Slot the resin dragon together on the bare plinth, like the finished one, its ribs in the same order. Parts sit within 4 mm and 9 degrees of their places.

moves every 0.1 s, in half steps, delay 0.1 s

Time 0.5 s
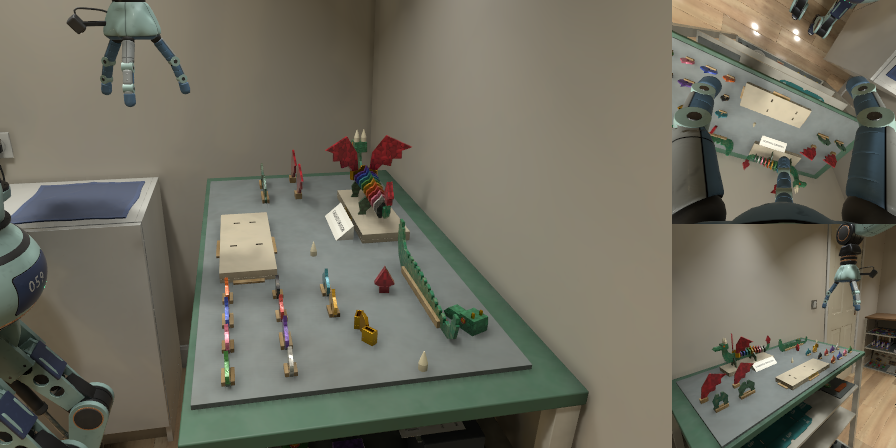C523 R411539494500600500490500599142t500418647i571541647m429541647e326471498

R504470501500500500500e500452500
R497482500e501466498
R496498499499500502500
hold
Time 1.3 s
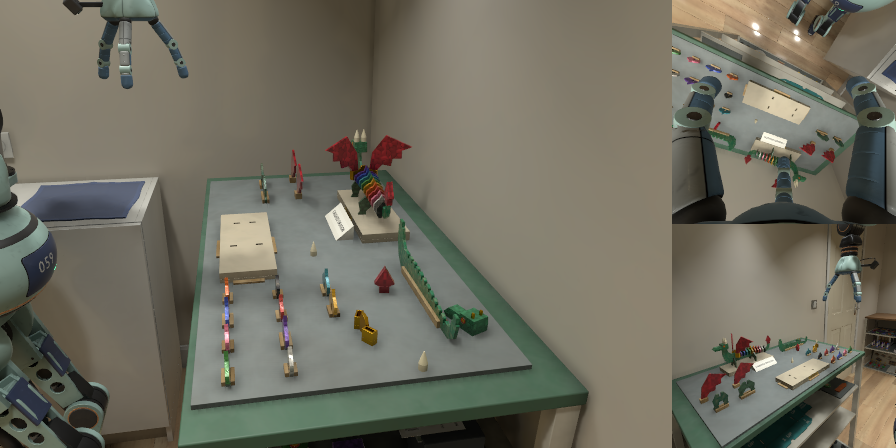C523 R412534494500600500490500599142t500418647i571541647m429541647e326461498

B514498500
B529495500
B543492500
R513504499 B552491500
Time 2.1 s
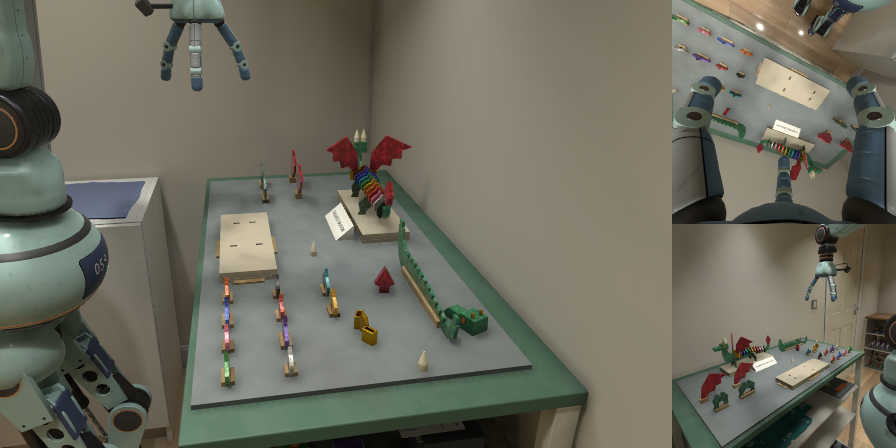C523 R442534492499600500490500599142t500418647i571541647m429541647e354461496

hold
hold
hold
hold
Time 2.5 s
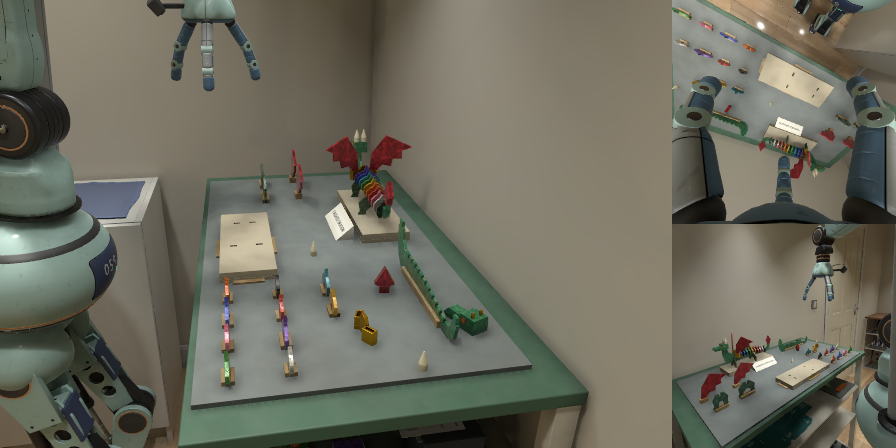C523 R445534492500600500490500599142t500418647i571541647m429541647e359461496

hold
hold
hold
hold
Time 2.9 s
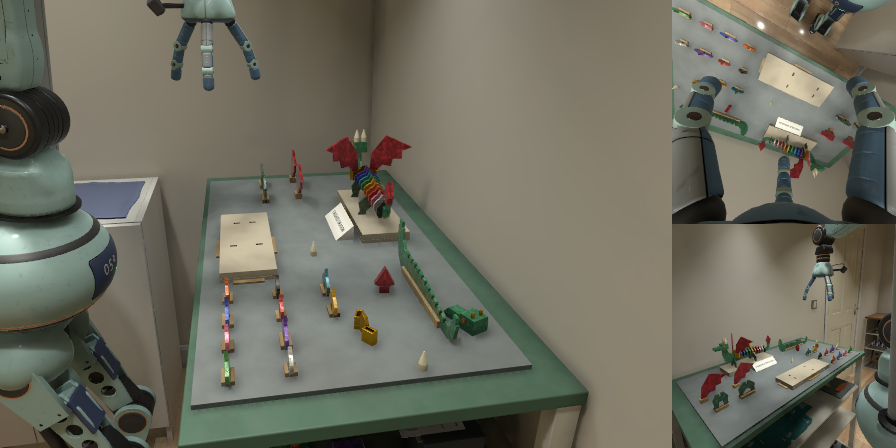C523 R445534492500600500490500599142t500418647i571541647m429541647e359461496

hold
hold
R500506507500496500500t500511500i491495500m509495500
R501512516500492500500t500512500i490494500m510494500
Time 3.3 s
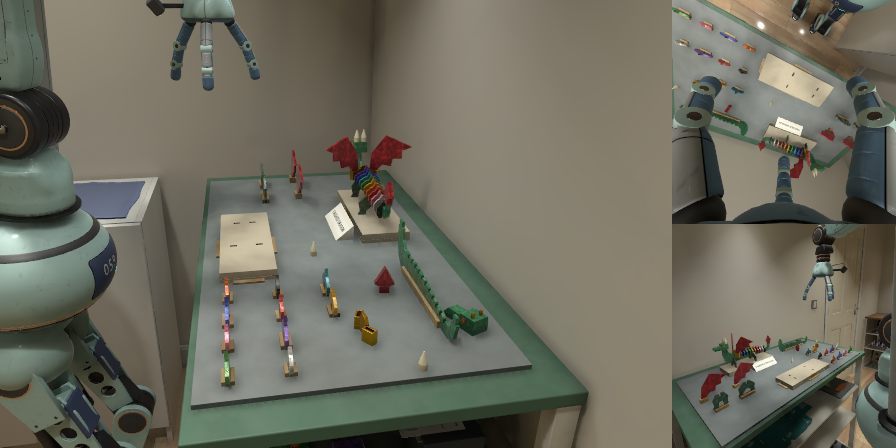C523 R445534492500600500489500599142t500419647i570541647m430541647e359461496

R501518526500488500500t500511500i491495500m509495500
R502524534500484500500t500507499i491495499m509495499
R502530541500480500500t500506500i491495500m509495500
R503534547500478500500t500505500i491495500m509495500
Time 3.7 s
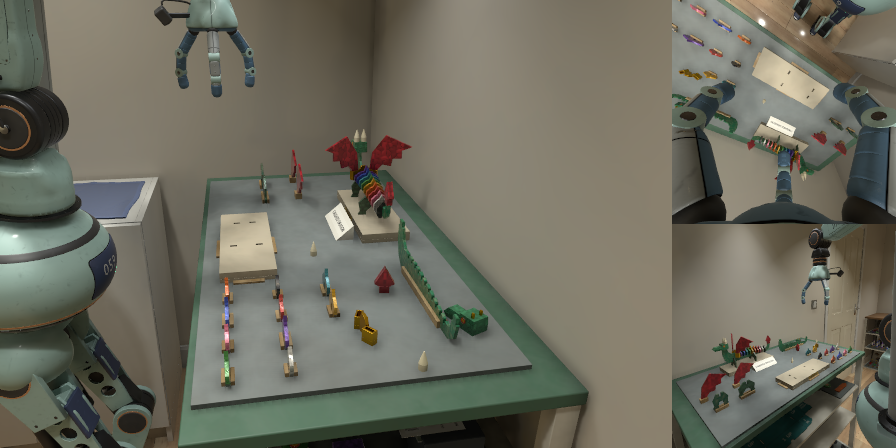C523 R445539498500600499479500598117t500433647i557533647m443533647e360461496

R503536550500476500500t500506500i490494500m510494500
R503538550503476500500t500507500i490494500m510494500
R503536550503476500500t500508500i490494500m510494500
R503536550500476500500t500508500i490494500m510494500
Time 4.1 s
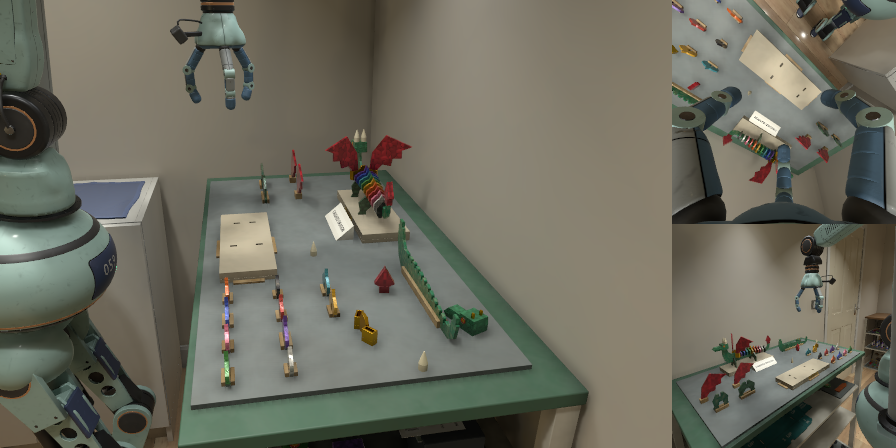C523 R446547509500600500462500592094t500441647i546526647m454526647e363461496

R502538551500476500500t500508500i490494500m510494500
R503536550501476498500t500508500i489494500m511494500
R503536550501476498500t500508500i489494500m511494500
R502536551502476501500t500511500i489494500m511494500
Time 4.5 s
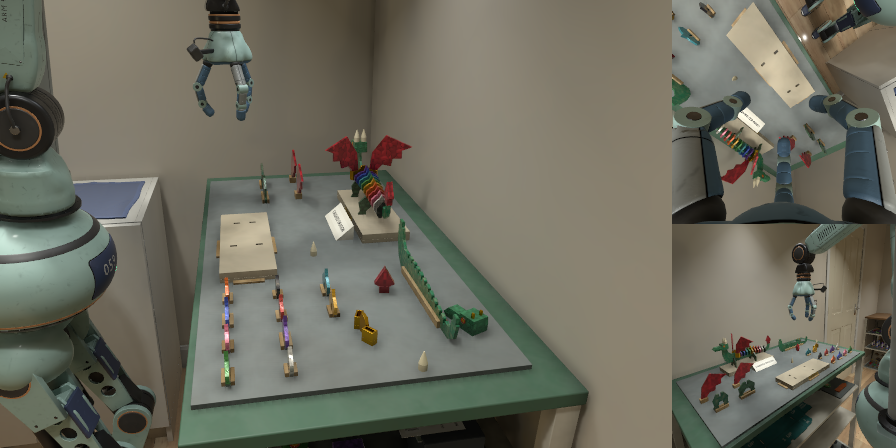C523 R447555520500600499446501584069t500451647i534519647m466519647e368462497

R503538550502476501500t500512500i489494500m511494500
R503538550501476498500t500512500i489494500m511494500
R502536548501476498500t500512500i495497500m505497500
R502534548500476500500t500513500i496497500m504497500
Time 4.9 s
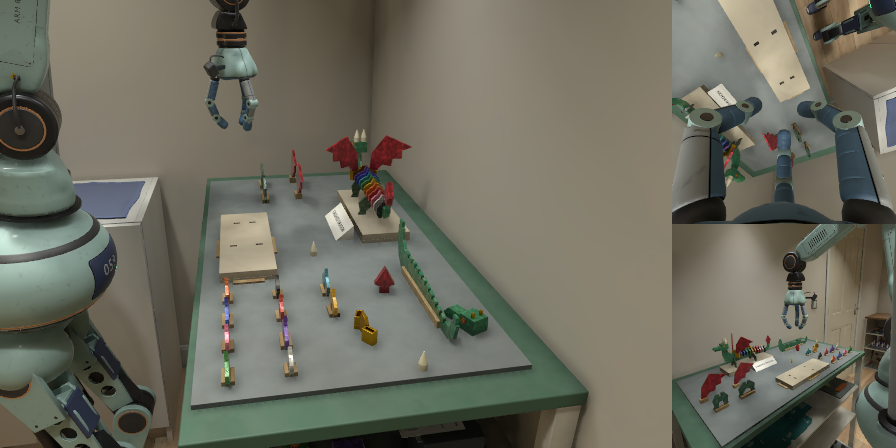C523 R447563531500600499431501572040t500465647i521512647m479512647e374463500

R503536550502476501500t500512500
R503538550502476501500t500509497i486492494m514492494
R502538551501476498500t500504500i499500500m501500500
R502536551501474498500
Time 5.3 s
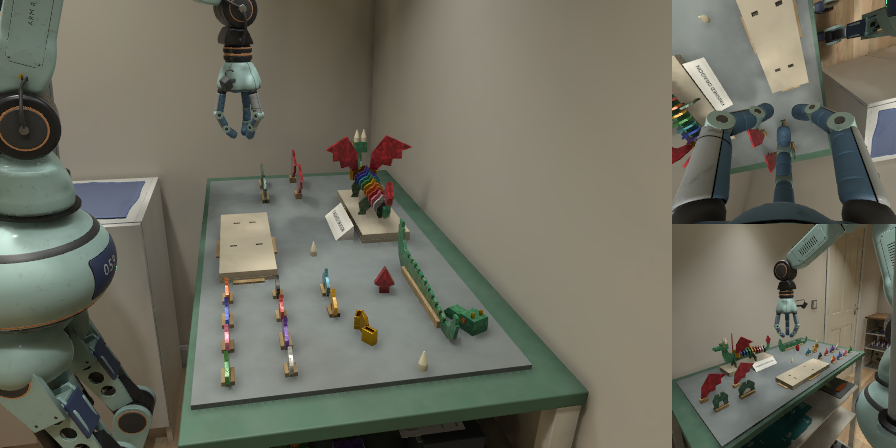C523 R448571541499600499419500559019t500479645i513508645m487508645e381465505

R502536551500474500500i506503502m494503502
R503538550500476500500
R503538550503476500500
R503536550503476500500
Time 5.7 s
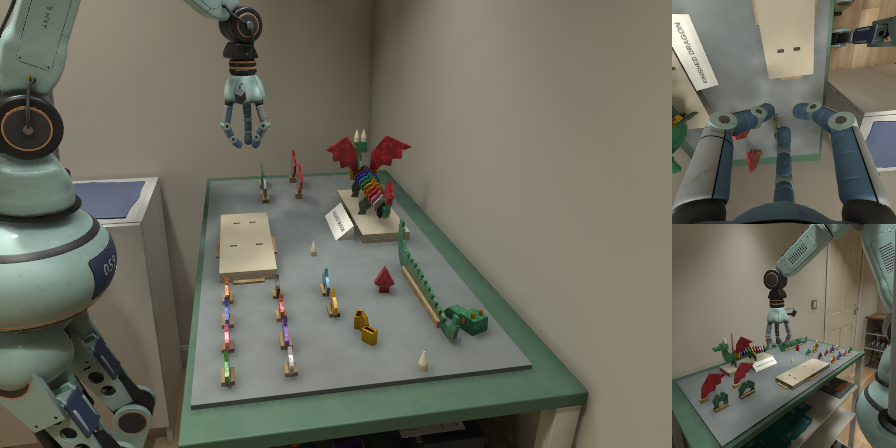C523 R449579553500600499409500542026t500479647i518510647m482510647e388468511

R502536548500476500500
R502538551500476500500
R502538551501476498500
R503536550501476498500
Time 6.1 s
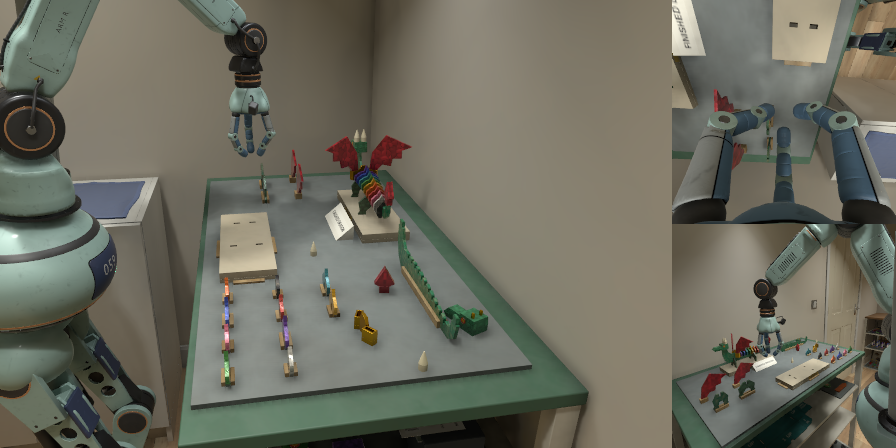C523 R449587564500600499403500525026t500479647i518510647m482510647e394472519

R502536548500476500500
R503538550502476501500
R503538550502476501500
R503536550501476498500
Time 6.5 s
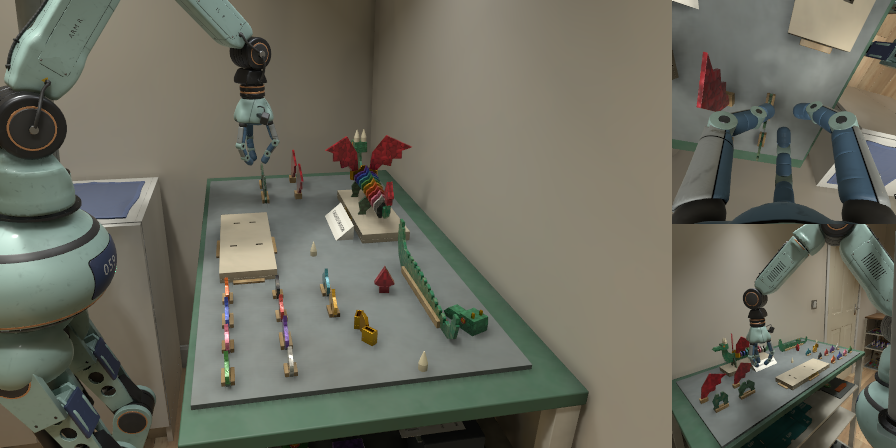C523 R450595574499600500400499507026t500479647i518510647m482510647e400478527

R502534548501476498500
R501534546500476500500
R502530538500480500500
R502524531501486498500
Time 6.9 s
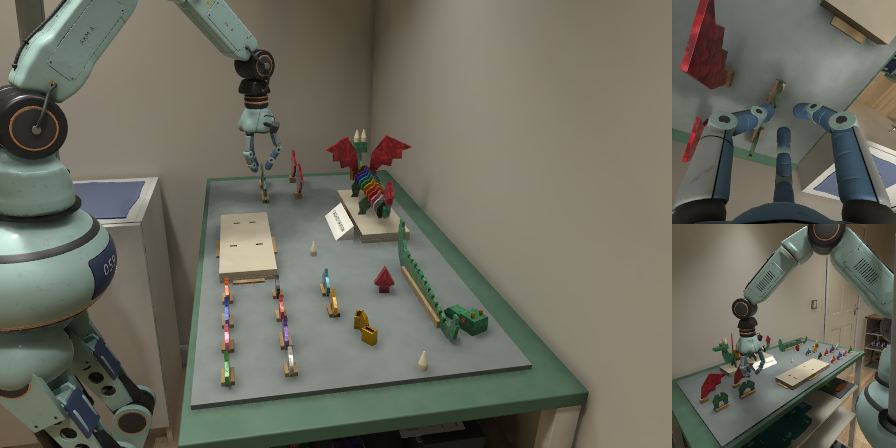C523 R450603584500600499401500489026t500479647i518510647m482510647e404485535

R501516523503490500500
R499510514502492501500
R501504508
R502502501
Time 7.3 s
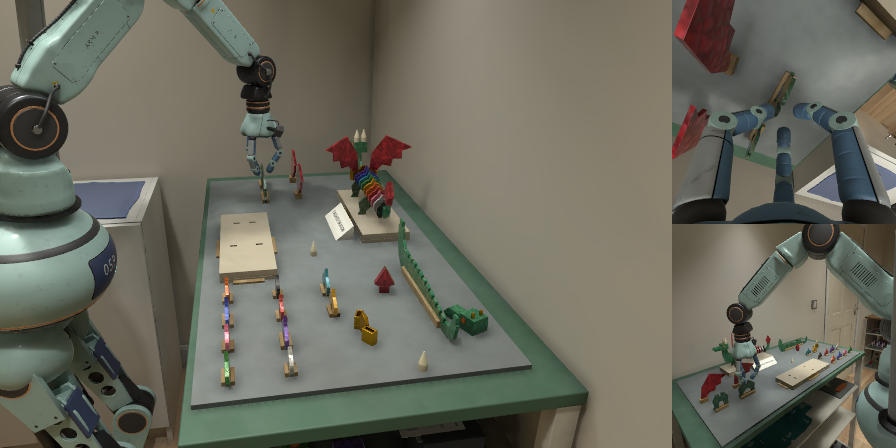C523 R451606589500600500402500482026t500479647i518510647m482510647e405488539

hold
hold
hold
R504512498498500499500
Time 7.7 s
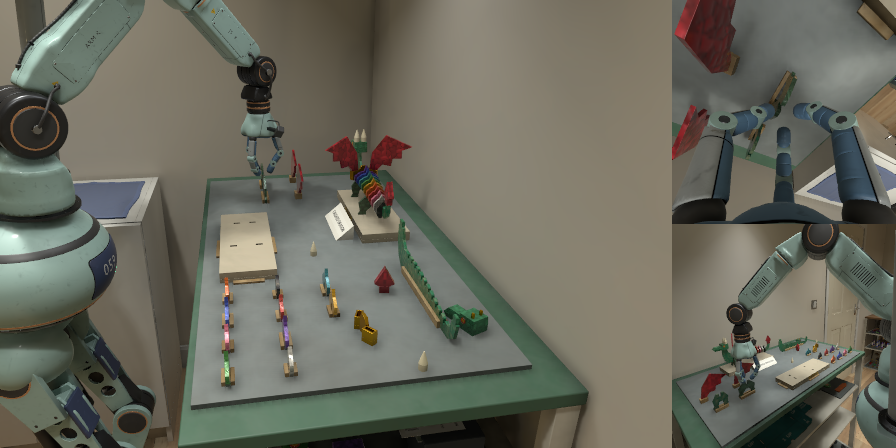C523 R451606589500600500402500482026t500479647i518510647m482510647e406488539

R505524496
R504534498
R501534498
R500532500
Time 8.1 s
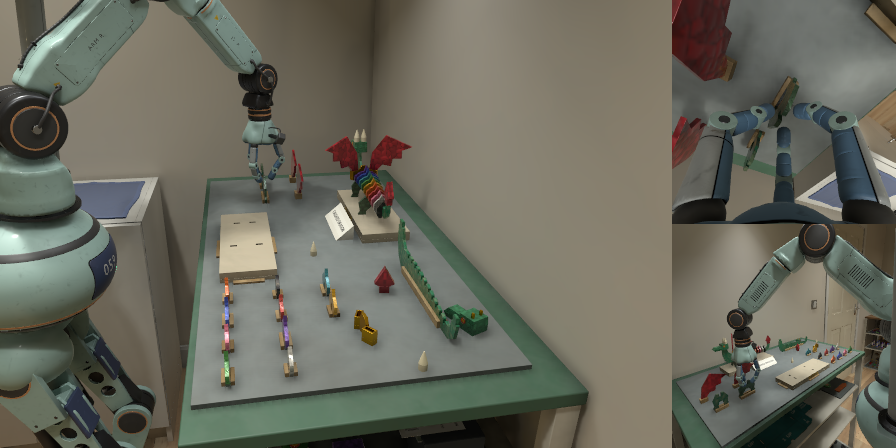C523 R451612588500600499402500482026t500479647i518510647m482510647e407491541

R500526500
R500514500
hold
R500500500
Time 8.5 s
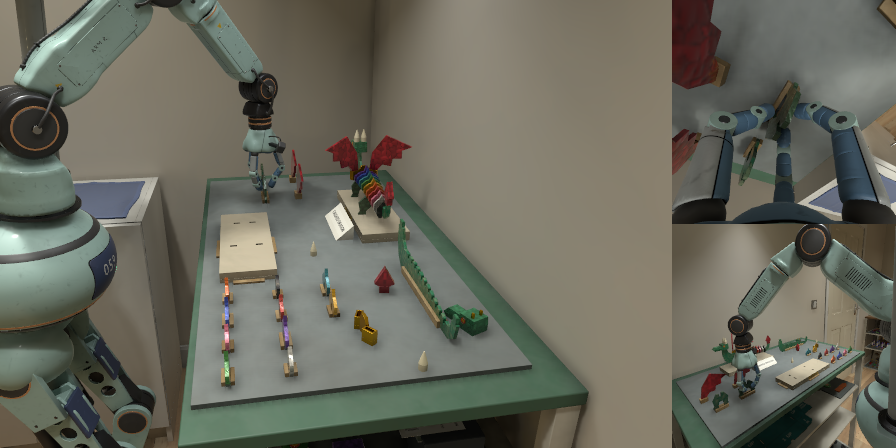C523 R451616588500600499402500482026t500479647i518510647m482510647e409493542

Rt500506500i496498500m504498500
hold
Rt500506500i496498500m504498500
Rt500506500i495498500m505498500
Rt500506500i496498500m504498500
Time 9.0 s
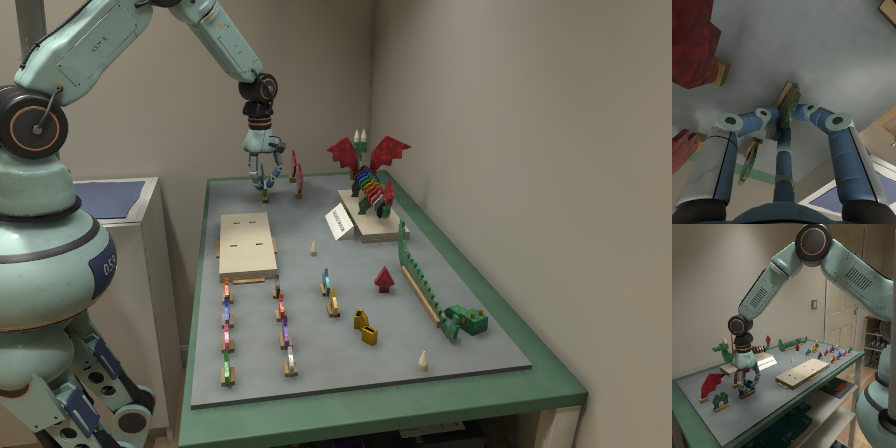C523 R451616588500600499402500482017t500485647i515508647m485508647e409493542

Rt500506500i496497500m505497500
Rt500501499i495497500m501499500
hold
Ri494496499
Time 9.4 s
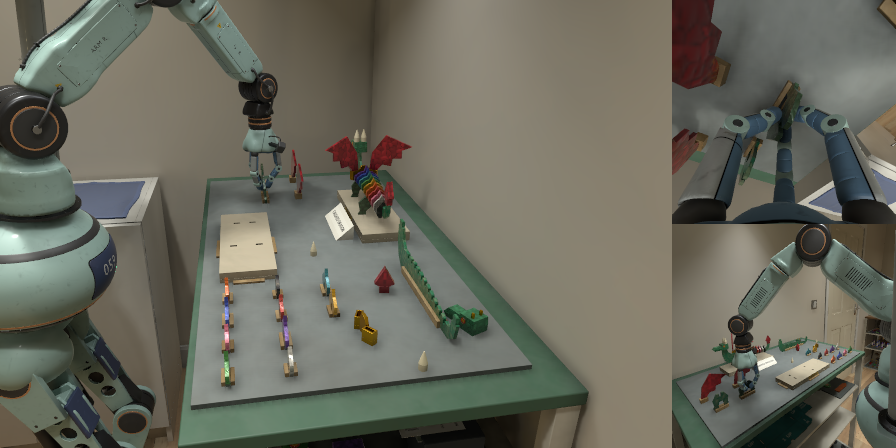C523 R451616588500600499402500482011t500488648i512507648m488507647e409493542

Rt500503499i498498499m502498499
Rt500509496i493495495m508495495
Rt500514494i488491492m514491492
Rt500515492i485489489m516490490
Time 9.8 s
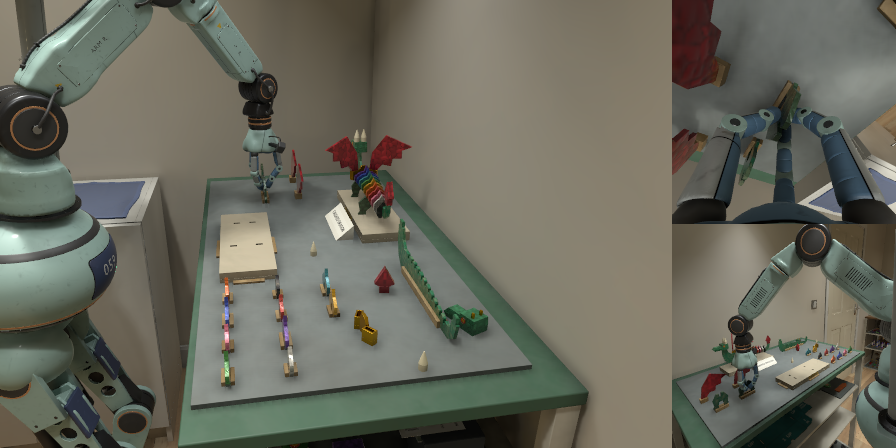C523 R451616588500600499402500482007t500488647i508506647m490507646e409493542

Rt500515492m511490492
Ri488489491m510491493
Ri489489491m509491493
R501490498
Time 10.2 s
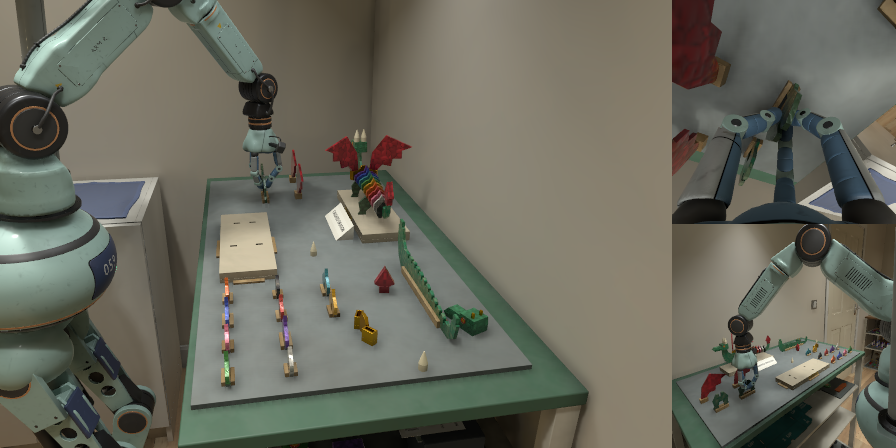C523 R451616588500600499402500482003t500489647i506506646m494506645e409493542

R500474497
R499466484500508500500i489488491m509490493
R499472467500520500500
R501480451500528500500
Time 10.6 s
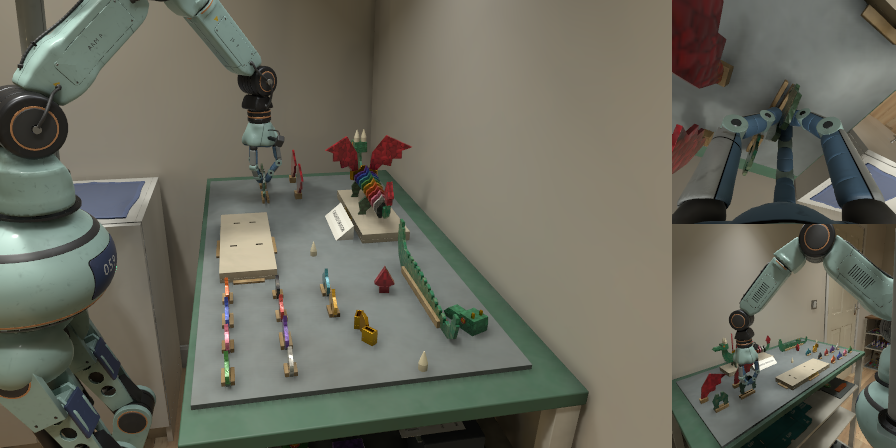C523 R451611586500600499401500486003t500489647i506505645m494505645e407491540

R502482440500534500500i490487492m508490494
R503484432498538499500
R501486431498538499500
R501486431500538500500
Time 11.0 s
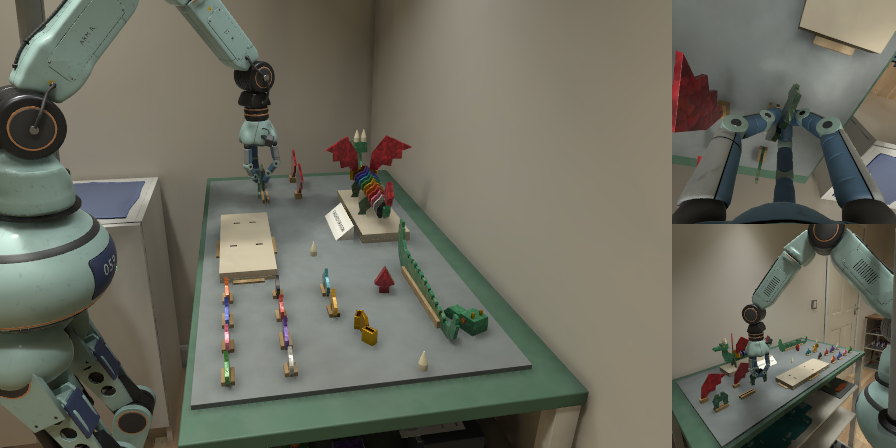C523 R452607573501600499401501512003t500489647i506505646m493505645e406484532

R501488431500538500500i491487492m507489494
R503492432498536499500
R501494431498536499500
R501496431498538499500
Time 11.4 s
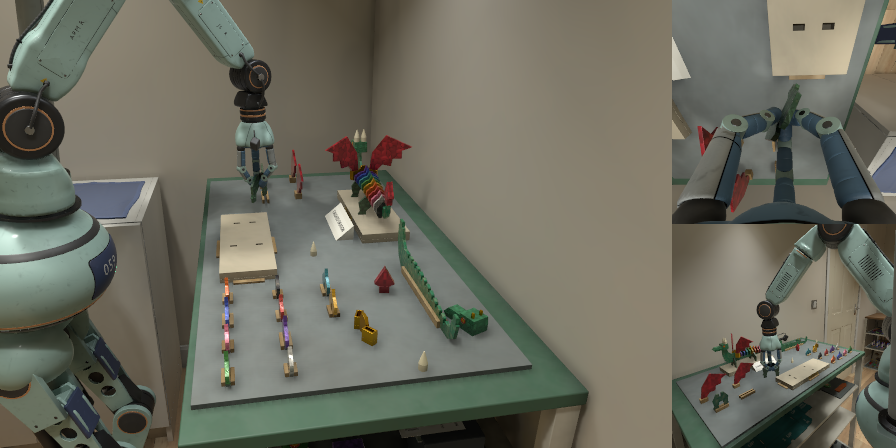C523 R452605558501600499408502539003t500489647i506505646m493505645e404479524

R502498430498538499500
R502500430498538499500
R502500430498538499500t500516491i492487492m506489495
R501502431498536499500
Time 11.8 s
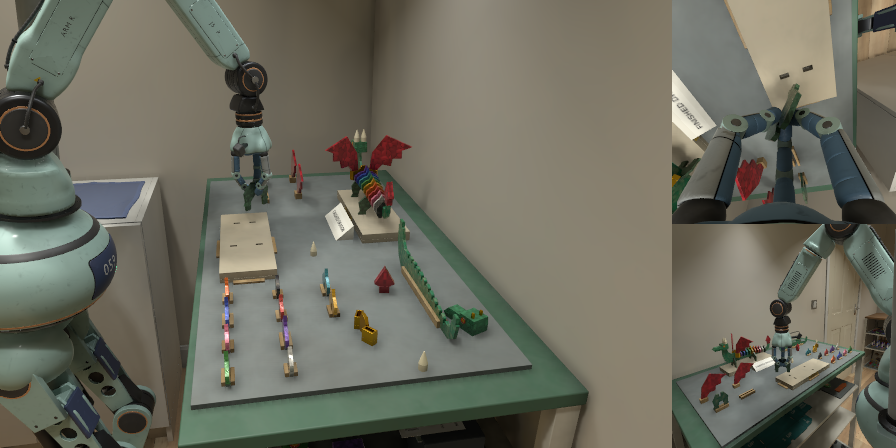C523 R452605542502600498423503564003t500488647i506505646m493505645e402476517

R502504430498536499500
R502504430498538499500
R501506431497538500500
R501508431497538500500i493487493m505489495
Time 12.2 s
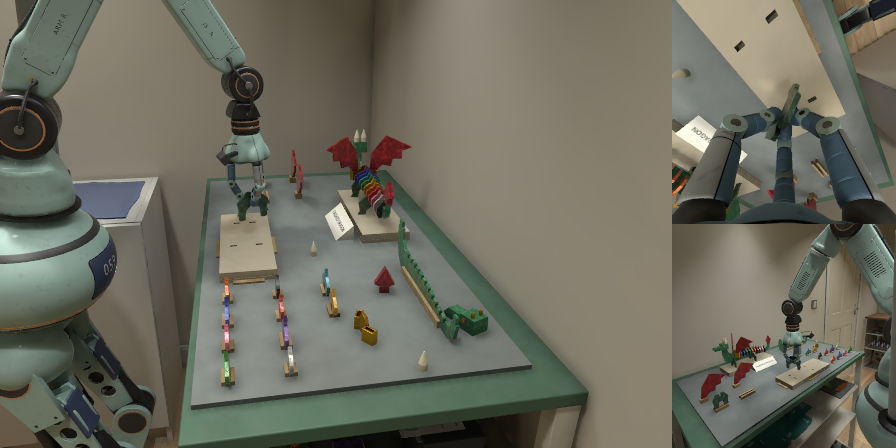C523 R452605527502600497444503583003t500488647i506505646m493505645e402474510

R502508430498536499500
R501508431498536499500
R500510436498534499500
R501508448498528499500
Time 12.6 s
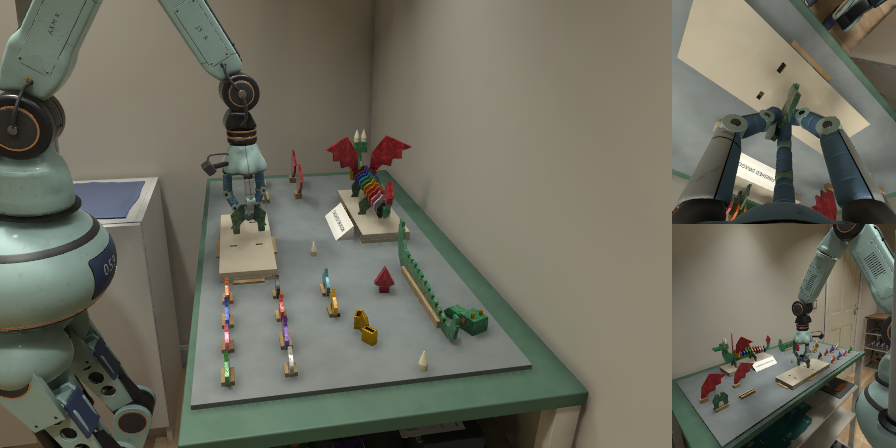C523 R452607512501600496469504595003t500488647i506505646m493504645e402474504

R502506464497520500500m504489496
R500502480497512500500
hold
hold
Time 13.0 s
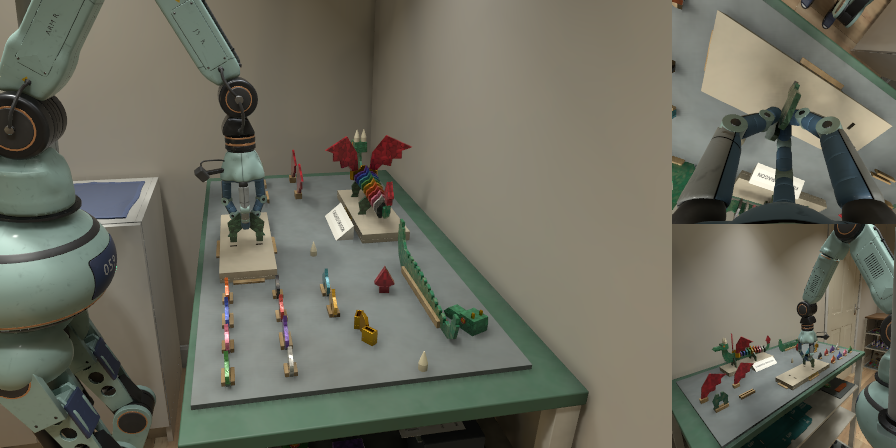C523 R452608505501600495482505598003t500488647i506504646m493504645e404474501

hold
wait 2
R499506502501498498500
R498510503502496497500
R498512503502498497500t500517490i494487493m504489495
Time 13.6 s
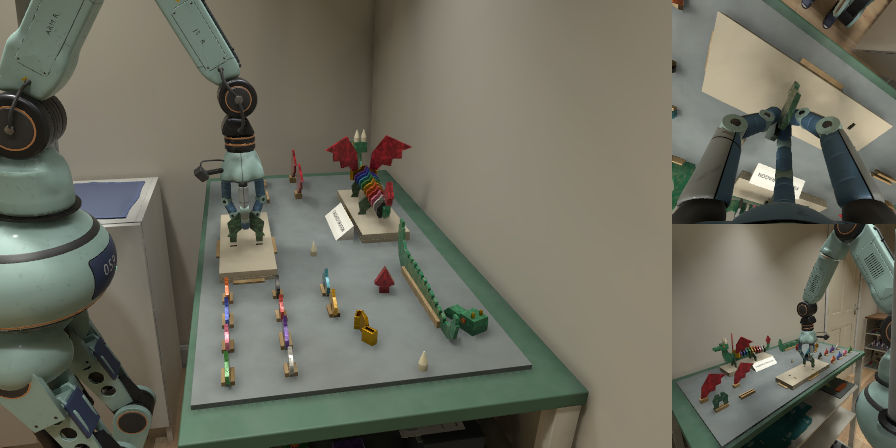C523 R452609505501600495481505598003t500488647i506504646m493504645e404474502

R499512502
R500514500
R500516500
R500518500
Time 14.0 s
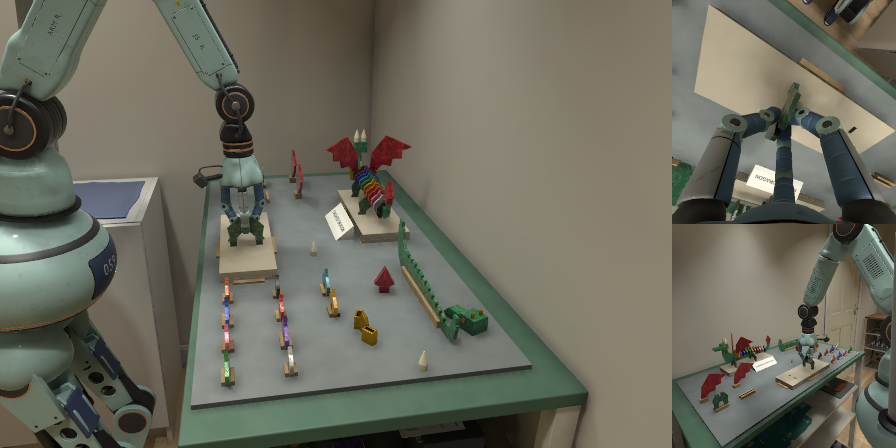C523 R452611506503600496481504598003t500488647i506504646m493504645e405475502

R500518500
R500512500
hold
hold
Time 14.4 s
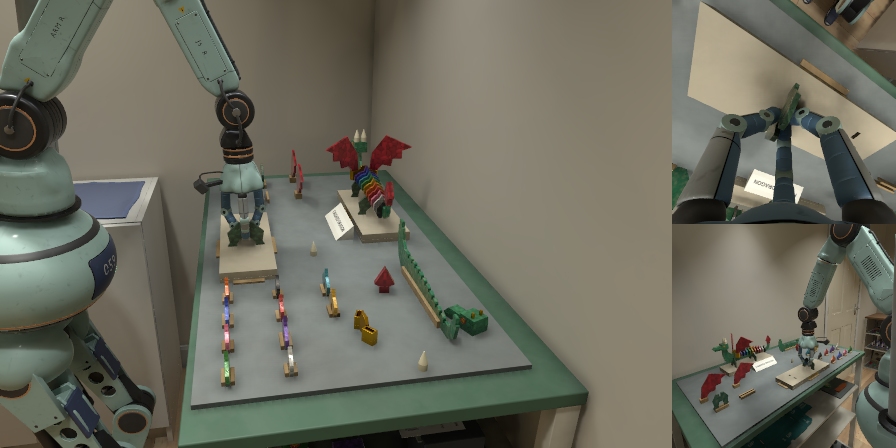C523 R452614506503600496481505598003t500488647i506504645m493504645e407476502

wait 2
Rt500509495i497494497m502495498
Rt500501500i499500500m501500500
Rt500498500i502501500m498501500
Rt500496500i504502500m496502500
Rt500492499i510504500m491504500
Rt500492499i511505500m490505501
Rt500497500i508504501m493503501
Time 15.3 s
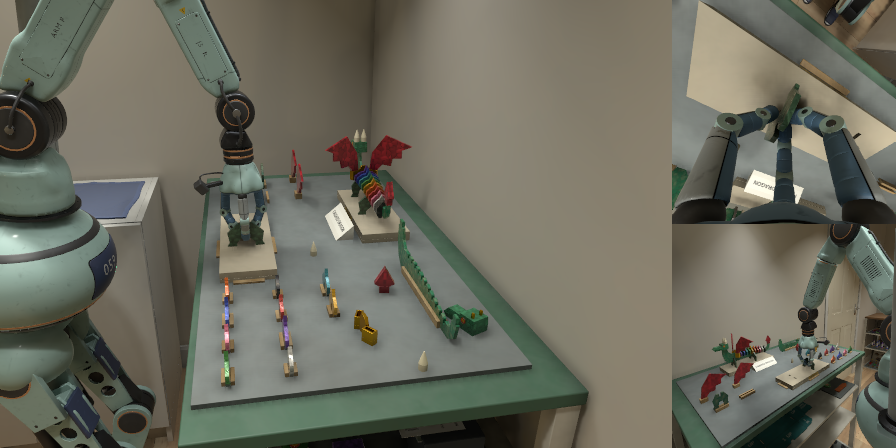C523 R452615506503600496481505598012t500483647i510507646m490507645e408477502

Ri503502501
R500490500
R500472500
R499458504500498500500t500499500i501500500m499501501
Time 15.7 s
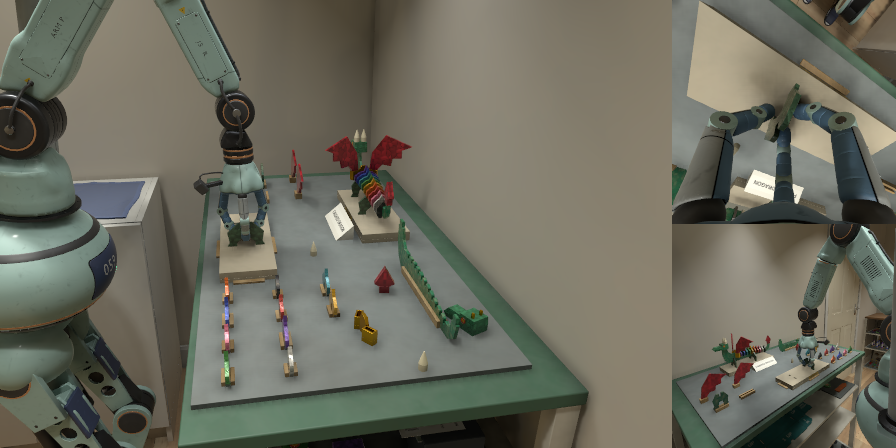C523 R452614506503600496481504598024t500480647i517510647m483509646e407476502

R499454512500496500500
R499458529500488500500
R498466553502478501500
R497476572502470501500
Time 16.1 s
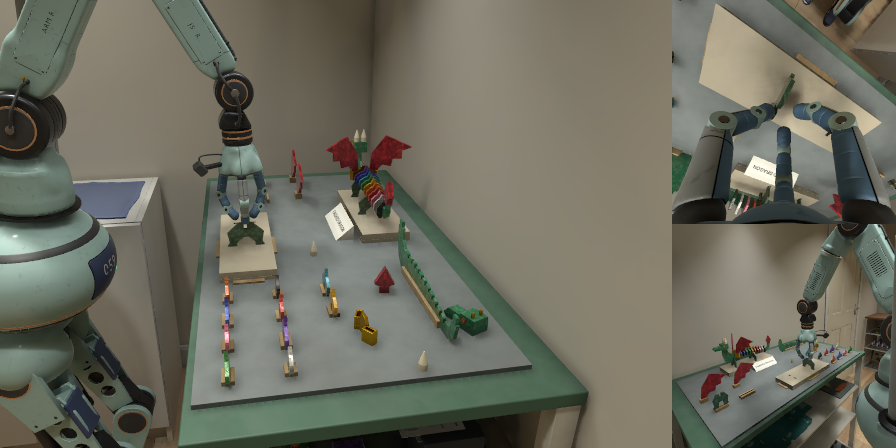C523 R452605509503600496476505597026t500479647i518510647m482510647e400472502

R495486584502464501500
R495492591502462501500
R495498591502464501500
R494500590502464501500
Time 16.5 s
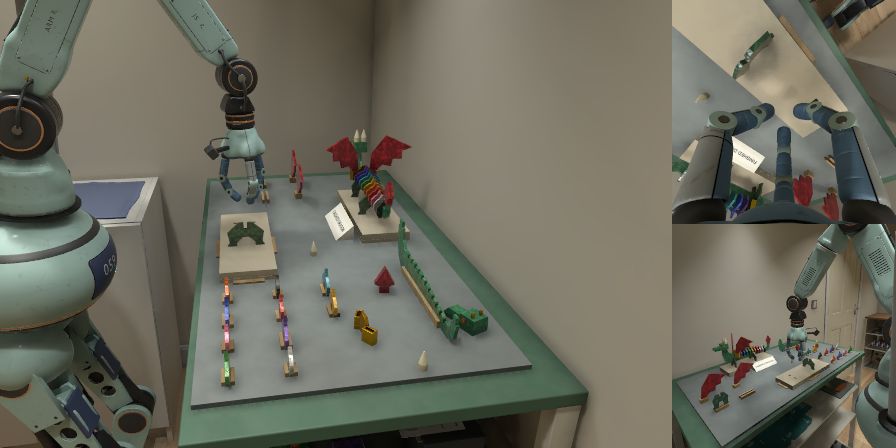C523 R451601526503600497453504588026t500479647i518510647m482510647e397472508

R494500590502464501500
R494500590502464501500
R496500589502464501500
R496500589502464501500
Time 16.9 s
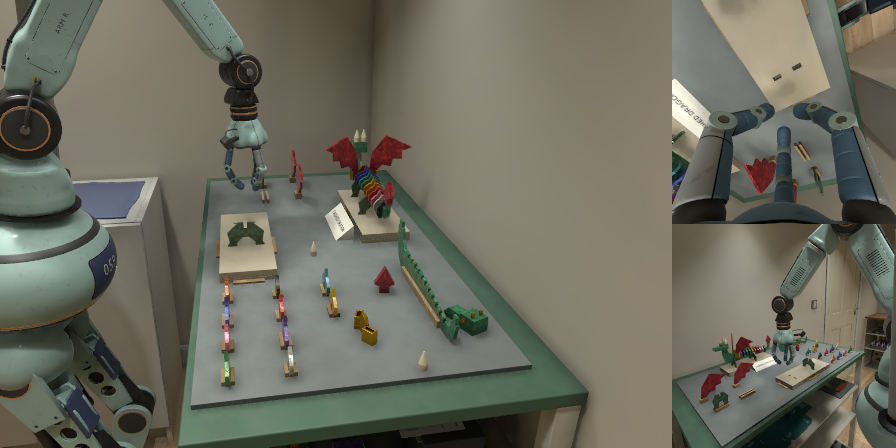C523 R450601546503600498431503572026t500479647i518510647m482510647e399474516

R494500590502464501500
R494500590502462501500
R494502590502462501500
R495504591502464501500
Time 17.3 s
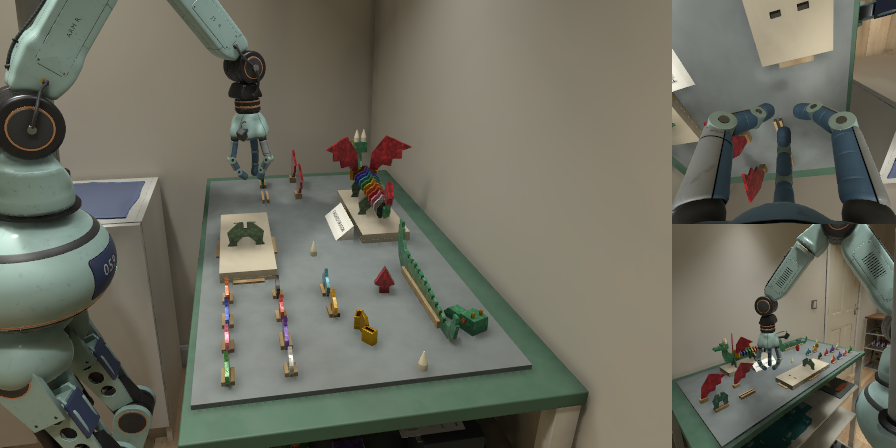C523 R449601565502600499413502550026t500479647i518510647m482510647e400478525

R495504591502464501500
R496506589502464501500
R495510588502464501500
R495512588502464501500
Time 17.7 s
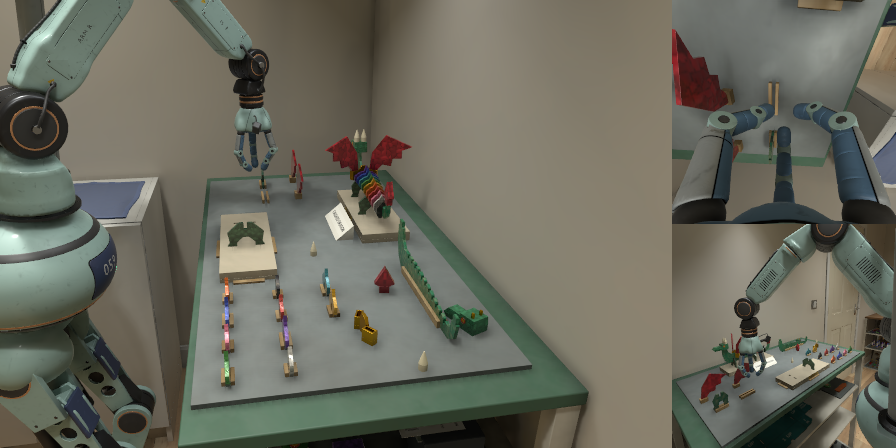C523 R448602585501600500403501524026t500479647i518510647m482510647e402484536

R495514588500464500500
R495514588500464500500
R495514581502468501500
R496512566502474501500
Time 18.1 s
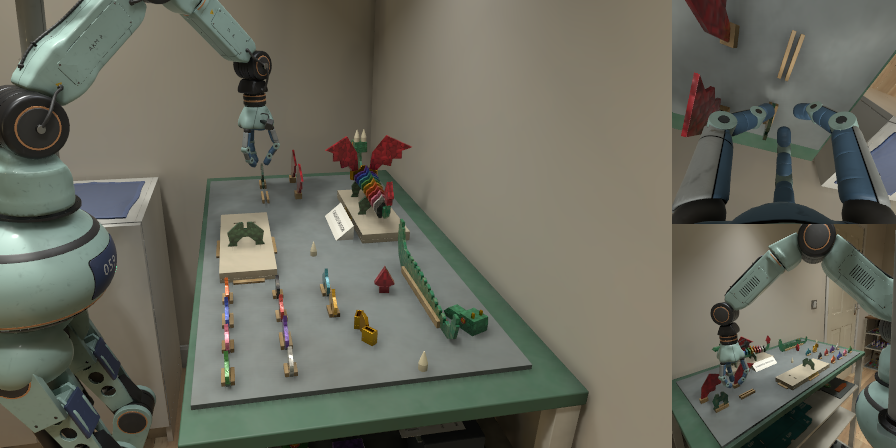C523 R447605604501600499400501497026t500479647i518510647m482510647e404493547

R498508546500480500500
R499504524500488500500
R498502509
hold
